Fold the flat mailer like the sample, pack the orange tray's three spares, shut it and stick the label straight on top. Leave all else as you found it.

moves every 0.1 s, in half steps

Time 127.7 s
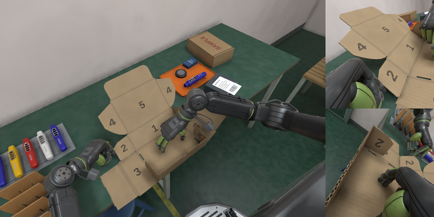C550 R506666346498600501413499450081t515499625i524596625m506592624r490541564l479539558e600633351 L449665332541588524494529405000t521456580i517454624m506456575r490460566l478461560e461637233

L542484469532512509500
L558482469539518513500
L572482472540524517500i499497501
L578484491536522521500i499496501
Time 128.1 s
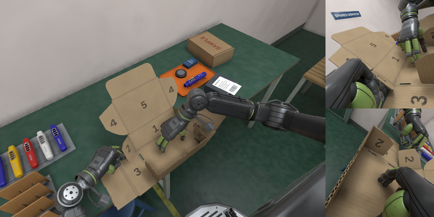C550 R506666346498600501413499451080t515499625i524596625m506592624r490541564l479539558e600633351 L462661326536582545476554420000t521456580i517453624m506456575r490460566l478461560e469643222

L577488513527516524500
L568498538514502525500
L555506558505488523500
L538512565498484515500i500498501
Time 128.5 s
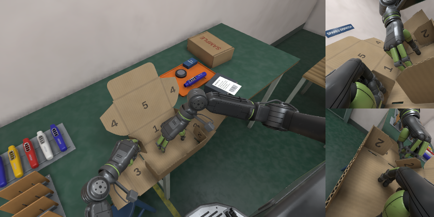C550 R506666346498600501413499451080t515499625i524596625m506592624r490541564l479539558e600633351 L475661335521583552467556424000t521456580i518454624m506456575r490460566l478461560e476647223

L523516563492486510500i500498501
L511520547493490504500
L504514529496494501500i499497501
L499506511
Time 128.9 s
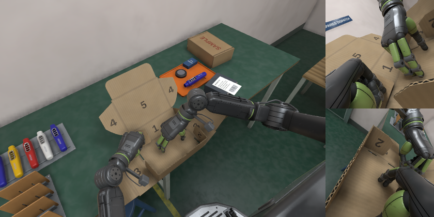C550 R506666346498600501413499450080t515499625i524596625m506593624r490541564l479539558e600633351 L477665344515585550470552420000t521456580i517453624m506456575r490460566l478461560e477649231

L496494501499500501500i499497501
L489468483490502504500
L482442465481504506500
L483422445481502506500e451464479
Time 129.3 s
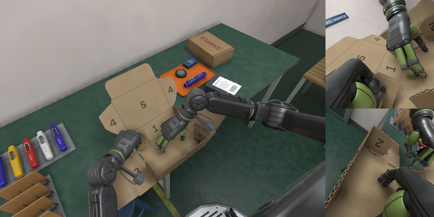C550 R506666346498600501413499450080t515499625i524596625m506592624r490541564l479539558e600633351 L474656338513590542467544416000t521456580i517451625m506456575r490460566l478461560e472646230

L486414429486498505500e459464461
L488426427487494495500i500501500
L483444434485488484500
L474470448479480468500
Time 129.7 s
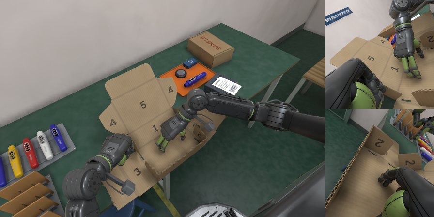C550 R506666346498600501413499450080t515499625i524596625m506592624r490541564l479539558e600633351 L470642323517593533476536410000t521456580i517452625m506456575r490460566l478461560e464639221

L466494460474472454500
L462506467471470448500
L462510470471470448500
L466514474476468447500
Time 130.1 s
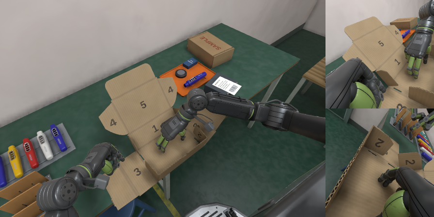C550 R506666346498600501413499450080t515499625i524596625m506592624r490541564l479539558e600633351 L464643316542588522505522403000t521456580i517452625m506456575r490460566l478461560e463636217

L473520482483466445500
L483524491491464446500
L490528498498462448500
L494530503501460448500
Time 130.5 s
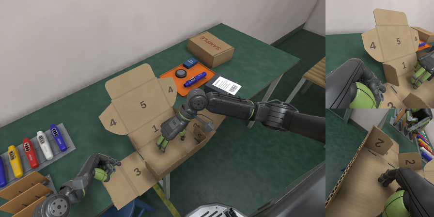C550 R506666346498600501413499450080t515499625i524596625m506592624r490541564l479539558e600633351 L460647313568567530537505407000t521456580i517452625m506456575r490460566l478461560e469640213

L497532503502458446500
L500532503504458448500
L500530503502460449500e567534493
L500518503500474467500
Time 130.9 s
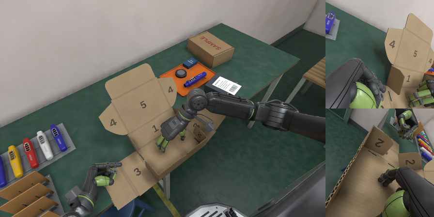C550 R506666346498600501413499451080t515499625i524596625m506592624r490541564l479539558e600633351 L460654315575534556564484424000t521456580i517452625m506456575r490460566l478461560e482647210

hold
hold
hold
Lt500500506i499493502m500500503
Lt499505525i500475505m499496520
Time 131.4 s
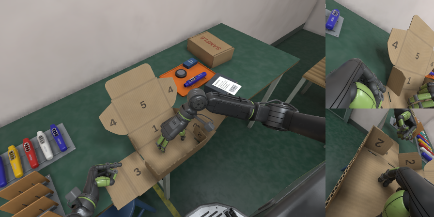C550 R506666346498600501413499451080t515499625i524596625m506592624r490541564l479539558e600633351 L460654315575533557565483426000t521456582i517450625m506456575r490460566l478461560e484648210

Lt496527541i501457502m499475542
Lt495551536i505458500m500451545l501500500
Lt496548519i505469497m501443529
Lt498532502i503480496m501466510
